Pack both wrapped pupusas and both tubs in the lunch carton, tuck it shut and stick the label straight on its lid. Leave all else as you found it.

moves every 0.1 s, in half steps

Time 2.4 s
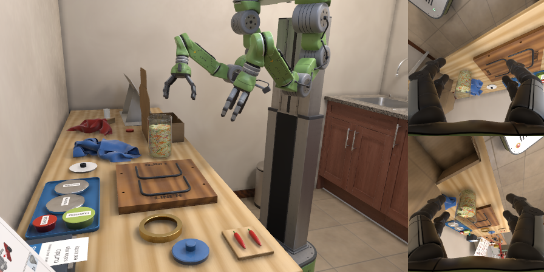C516 R476560609496594465599500488111t518437647i518563647m482563647r482437647e541537657 L529560527466594510472501404111t518564647i518437647m482437647r482563647e597539569

L500498502
hold
hold
R502498500
hold
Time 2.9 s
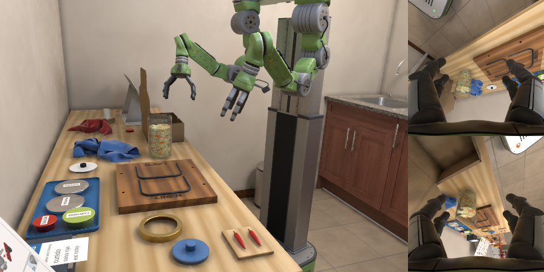C516 R475560609496594465599500488111t518437647i518563647m482563647r482437647e541537657 L529560527467594510472500404111t518564647i518437647m482437647r482563647e597539569

R504496501 L504498503
hold
hold
R502500502 L502500500
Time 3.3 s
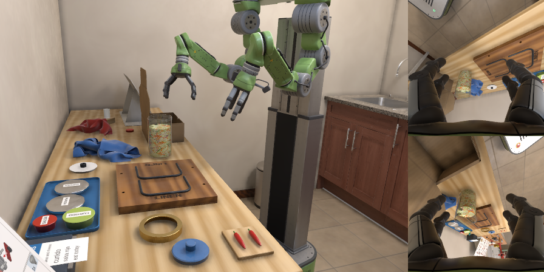C516 R476559609496593465599500488111t518437647i518563647m482563647r482437647e541537657 L529560528467594510472500404111t518564647i518437647m482437647r482563647e597539569

B502504499
B507513496
B514526492
B520538489
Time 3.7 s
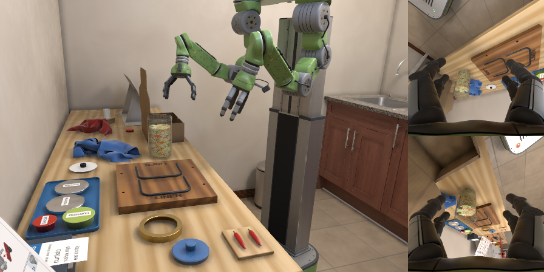C516 R476559605495593464599500486111t518437647i518563647m482563647r482437647e542537652 L528559523467594510470499405111t518564647i518437647m482437647r482563647e597539563

B525548486
B528553484
B530555484
B529553485
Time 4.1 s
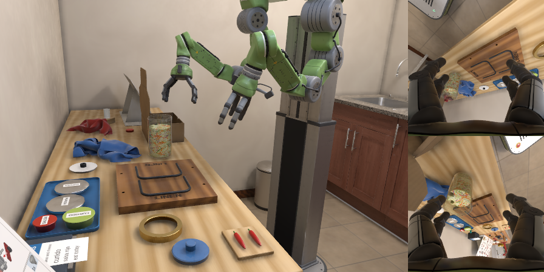C516 R477559582493594465598500482111t518437647i518563647m482563647r482437647e545537630 L526560498467594512466501406111t518564647i518437647m482437647r482563647e596539539

B525548486
B520539488
B515528491
B508515495
